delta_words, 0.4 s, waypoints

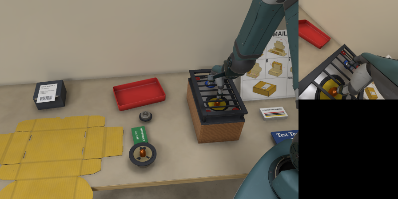R 236 676 754, 0 100 -1, -8 1 100, 59, tips 15 10 125, 23 84 125, 6 84 125. Base. Camera 839, -2 69 72, 100 3 0

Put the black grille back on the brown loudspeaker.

R right 0 tipaway 0 open 2t500498500i500502500m500502500 B500500500
